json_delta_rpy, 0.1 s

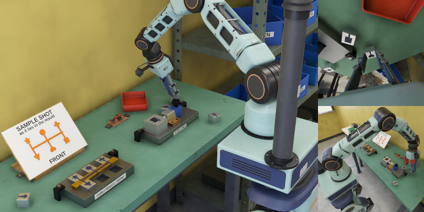R 566 -278 54, -14 -39 -91, 94 -34 0, 33. Base. Camera -508 1223 987, 53 -70 -47, -80 -60 -3

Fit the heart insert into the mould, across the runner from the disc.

{"arm": {"position": {"x": 1.3, "y": 10.2, "z": 16.3}, "rotation": {"roll": 0.0, "pitch": 0.0, "yaw": -1.5}, "grip": 0.16}}
